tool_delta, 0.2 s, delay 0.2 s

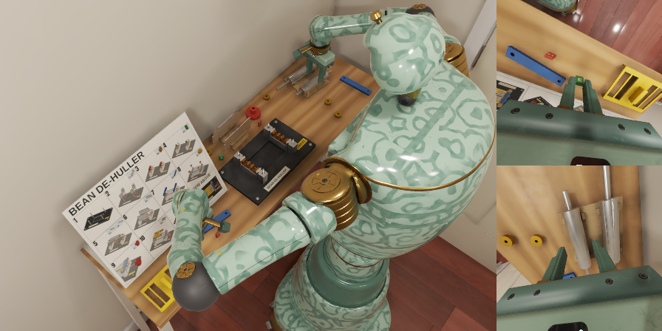R 241 1223 1196, 1 100 0, -65 0 76, 47. L -137 1224 558, 0 100 0, -49 0 -87, 15. Base. Camera 1286, 0 83 55, 100 0 0

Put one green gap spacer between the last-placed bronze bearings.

R500501500 L499394476500501508498 B500500500
